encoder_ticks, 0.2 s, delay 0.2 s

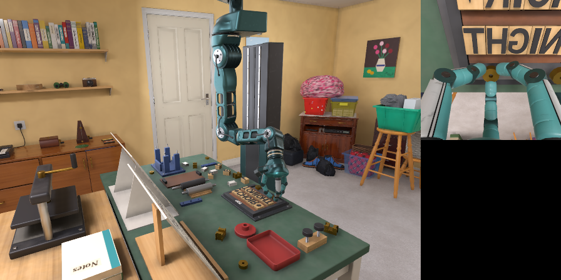R joints -103 -6 109 -26 -72 -138, 51 316 34, -1 0 -100, -46 -89 0, 20, tips 0 -17 152, 15 9 152, -17 10 152. Torso joints 792. Base. Camera 695 1041 526, -43 -86 -26, -89 45 -3
872,1976,3284,1753,1230,483,20,0,-17,152,15,9,152,-17,10,152,792,0,0,2048

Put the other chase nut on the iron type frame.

881,1988,3334,1746,1157,480,5,0,-9,148,4,5,147,-6,3,146,792,0,0,2048
